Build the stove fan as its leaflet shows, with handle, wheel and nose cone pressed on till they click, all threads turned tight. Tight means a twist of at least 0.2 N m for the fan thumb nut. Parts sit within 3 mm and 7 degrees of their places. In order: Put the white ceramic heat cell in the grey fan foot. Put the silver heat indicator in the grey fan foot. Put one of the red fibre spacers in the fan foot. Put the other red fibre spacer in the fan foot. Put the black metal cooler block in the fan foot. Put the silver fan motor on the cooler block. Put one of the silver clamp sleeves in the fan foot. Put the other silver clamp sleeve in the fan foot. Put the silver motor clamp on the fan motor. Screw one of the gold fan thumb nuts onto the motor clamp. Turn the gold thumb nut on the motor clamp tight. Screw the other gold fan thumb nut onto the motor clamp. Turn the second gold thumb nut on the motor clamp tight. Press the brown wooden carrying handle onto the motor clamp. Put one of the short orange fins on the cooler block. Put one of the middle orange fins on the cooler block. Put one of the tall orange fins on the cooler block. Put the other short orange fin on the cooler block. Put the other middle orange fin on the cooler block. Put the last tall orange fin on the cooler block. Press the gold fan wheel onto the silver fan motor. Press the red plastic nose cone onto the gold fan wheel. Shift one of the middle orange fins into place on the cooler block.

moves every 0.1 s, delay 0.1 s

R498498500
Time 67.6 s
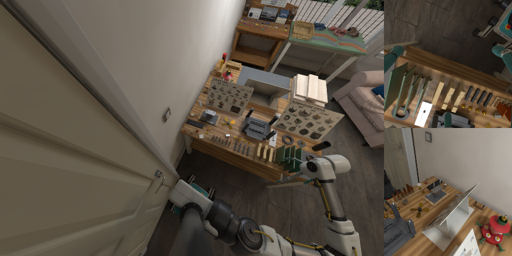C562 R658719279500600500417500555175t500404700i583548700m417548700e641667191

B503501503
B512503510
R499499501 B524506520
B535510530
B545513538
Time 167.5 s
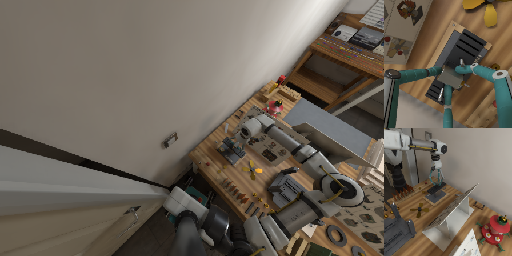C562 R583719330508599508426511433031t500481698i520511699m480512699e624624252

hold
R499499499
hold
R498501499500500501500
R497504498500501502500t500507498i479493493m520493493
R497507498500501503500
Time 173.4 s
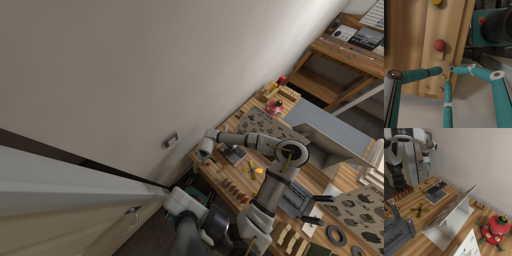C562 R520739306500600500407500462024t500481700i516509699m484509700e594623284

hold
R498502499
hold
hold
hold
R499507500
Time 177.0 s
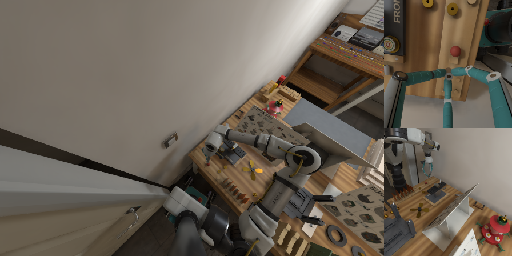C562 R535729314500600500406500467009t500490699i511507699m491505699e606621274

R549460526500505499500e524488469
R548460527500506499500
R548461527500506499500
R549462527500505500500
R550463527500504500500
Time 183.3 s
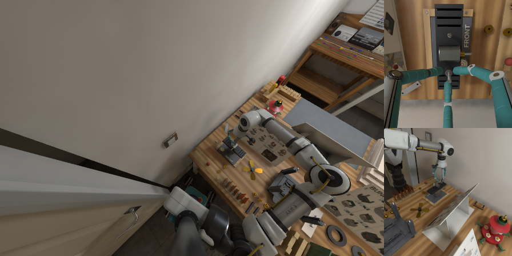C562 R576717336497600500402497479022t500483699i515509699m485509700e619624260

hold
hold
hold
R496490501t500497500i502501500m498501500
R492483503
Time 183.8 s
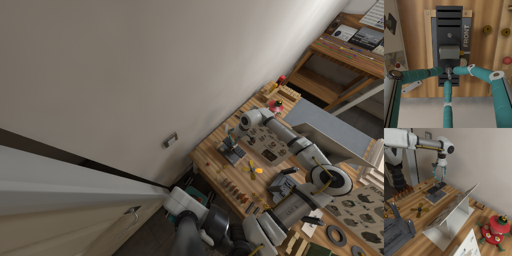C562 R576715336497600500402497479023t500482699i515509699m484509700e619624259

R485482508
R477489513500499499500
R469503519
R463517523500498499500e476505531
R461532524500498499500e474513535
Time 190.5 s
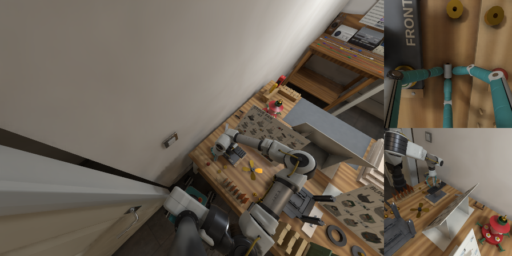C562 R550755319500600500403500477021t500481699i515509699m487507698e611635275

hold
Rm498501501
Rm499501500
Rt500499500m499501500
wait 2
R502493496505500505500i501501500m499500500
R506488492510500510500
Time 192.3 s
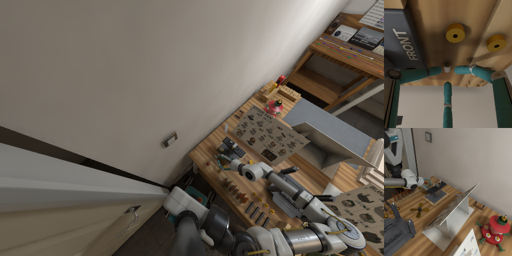C562 R556748313451571551413465466027t500480699i517510700m482510699e640659213

hold
hold
hold
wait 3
R497499499
hold
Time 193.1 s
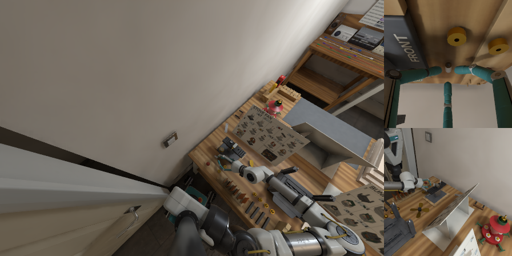C562 R556748312451570552413464465027t500480699i517510700m482510699e641661211

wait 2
R493505504
R490510507
R488513509500499500500
R489512509
R490510508
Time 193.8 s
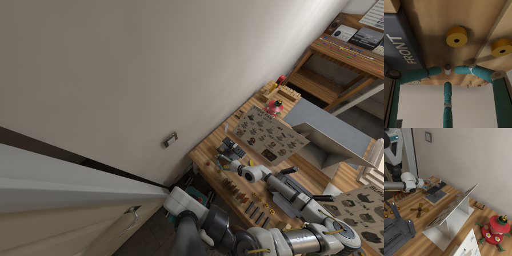C562 R554752314450569552414464465027t500480699i517510700m482510699e640662216

R491508507
hold
hold
Rt500499501i501499500
Rt500500501i498498500m502499500
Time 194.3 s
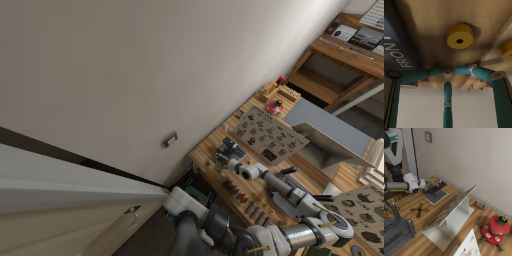C562 R552754317450569552414464464026t500481699i517511699m482510699e640663220

Rt500506501i494495500m507496500
Ri495496500m506497500
Rt500504499i495497498m506497498
Rt500506498i491495497m509495497
Rt500505498i493495497m506496497
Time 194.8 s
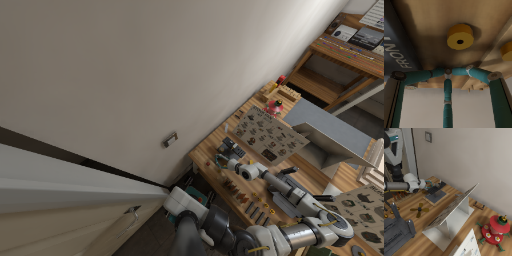C562 R552754317450569552414464465013t500486699i512507699m490506698e640663220

Rt500503499i497496499m501499500
Ri498496499
Rt500503499i497495499m501500500
Rt500504499i496494498m502499499
hold
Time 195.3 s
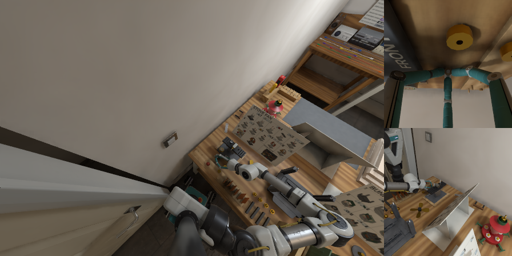C562 R552755317450569552414464465011t500487699i511507699m492504698e640663220

hold
R497492500
R497484500
R498475500
R498467499501500499500t500503499i498496499m499501501e502482489
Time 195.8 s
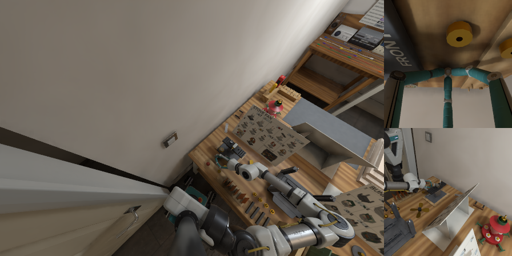C562 R552752317450569552414464465010t500487699i511507699m493504697e640661219

R500457499502497490500e500464498
R502449500505494479500
R504447502506490468500i497495499
R506450503506488461500t500504499i496495498m501499499
R509455504504487457500t500505499i494494498m503498499e479432538
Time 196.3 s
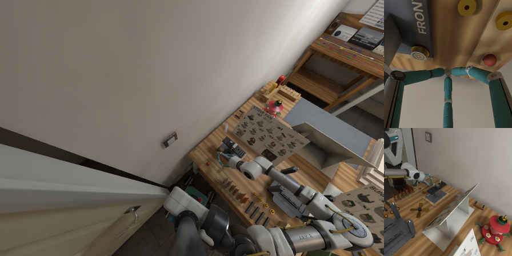C562 R554734317463577552411487456011t500487699i512507699m492505698e638642224

R511459504502486455500i493494497e470429545
R512463505499484454500t500506498i492493497m504498499e463429548
R512465505496483455500t500507498e456433547
R514468505492483455500e450437546
R516470505489483456500i492492496e447443542
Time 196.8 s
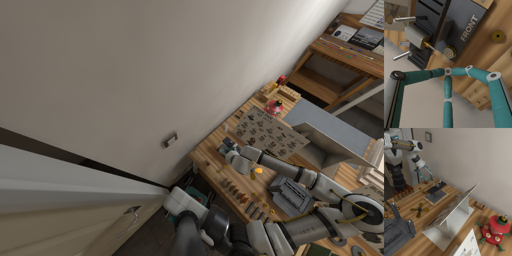C562 R562719318504587549432538438008t500487699i511507699m495503697e624614243

R518471505486483457500t500505498i493492497m501499499e444450539
R520472506484483459500t500506498i492492496m502498499e444458534
R524473507481484460500t500504499i496494498m499500500
R528475508479486462500
R530480508479488467500
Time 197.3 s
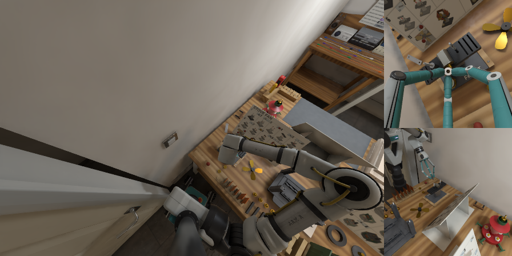C562 R574708320545582536478550416009t500487699i511507699m494503697e602596258

R529486507482491474500t500505498i495493497m501500499
R522496505488494483500i495494498m501500500
R514505503t500503499i498496499m498501501
R506507501i497495498
hold
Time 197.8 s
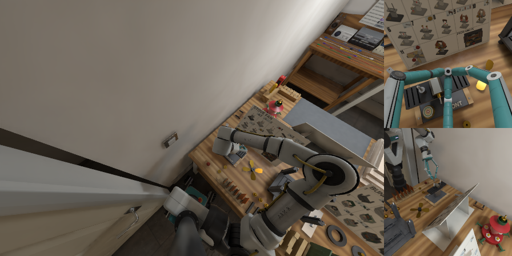C562 R586704321564572526499535406010t500487699i512507699m493504697e595595263

R499501499500500499500
R498499499i497496499
hold
hold
hold
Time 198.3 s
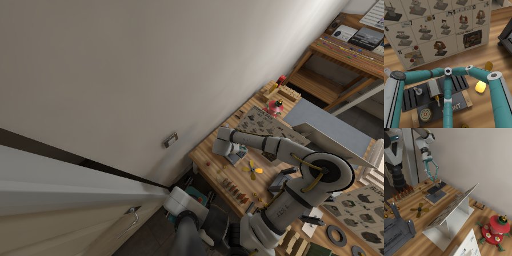C562 R586705321565572526500534406011t500487699i512507699m492504698e595595264

hold
R499499500
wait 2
R500501501499500503500
R500504501499500506500
R500507501
R500510500e507505500
R499514500499500501500e501506506
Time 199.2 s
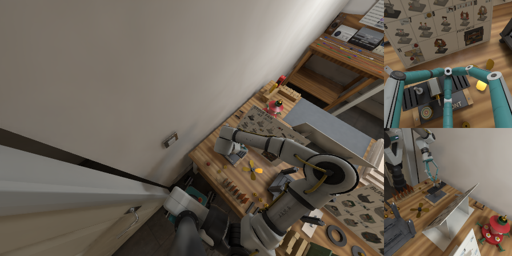C562 R586707322561575526498534406011t500487699i512507699m492504698e598597262

R498518500
R498521500
R499521500
R499516499
hold
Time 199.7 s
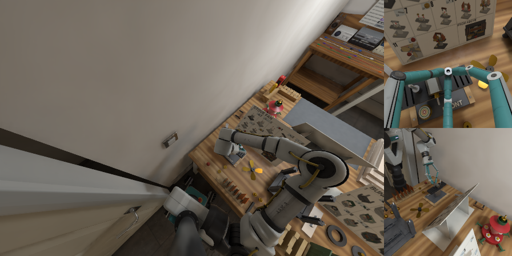C562 R586715322561575525498533406011t500487699i512507699m492504698e597601267

hold
R499500500
R499500501
R498500501
R498500500
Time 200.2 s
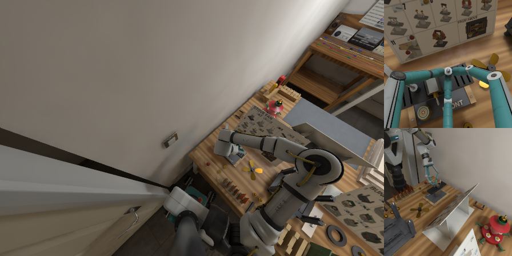C562 R586716322561575525498533406011t500487699i512507699m492504698e597602268

R498501499i495495498m501500500
Ri494494497m502499499
R499503499t500504499i493494497m503499499
R499509499t500505499i492494497m503498499
R499515500t500506498m503498499
R499516500t500507498i491494497
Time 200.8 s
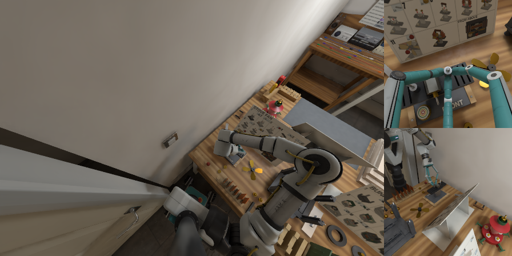C562 R586718322561575525498533406009t500487699i512506699m495503697e597603269

R499514501
R499509500i491493496
hold
hold
Rt500504499i494497499m501499500
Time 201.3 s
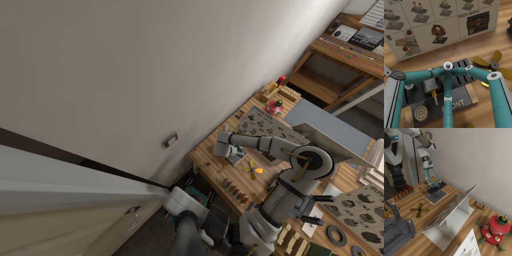C562 R586723321561575525498533406002t500491698i508504697m496502696e597606271

Rt500501500i498499500m498501501
hold
Ri500499500m499501500
Rt500500499m501499500
Rt500499500i501500500m501500500
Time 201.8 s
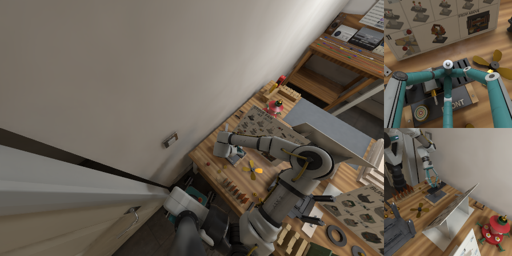C562 R586723321561575525498533406003t500491698i507505698m495503697e597606271

Rt500498500i502500500m499500500
Rt500497500i503501499m498501499
Rt500497500m497502499
Rt500494501i506503501m493505501
Rt500494501i506503501m492505502
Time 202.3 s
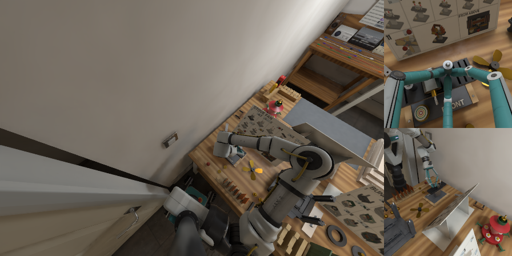C562 R586723321561576525498533406009t500487698i510506697m493504696e597606271

Rt500495501i505503502m492504503
hold
R498498499m497501501
R496495499m499501500
R494492498m499501500
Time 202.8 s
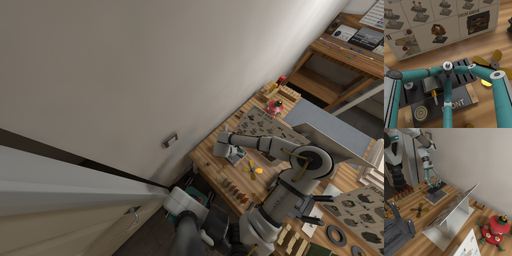C562 R586722321561575525498533406024t500482699i516509699m484509699e597605271

R491489496
R489487495
R488486495
R490488496e495492497
R493492497
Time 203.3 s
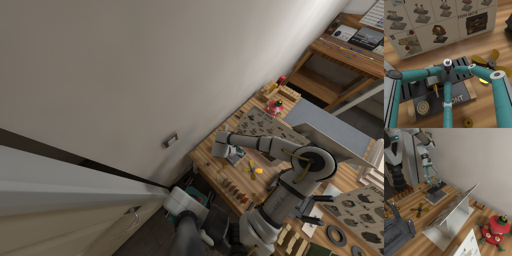C562 R582717320561575525498533406024t500482699i516509699m483509699e595602270

hold
hold
hold
R499492500498500505500
R500485501496500511500
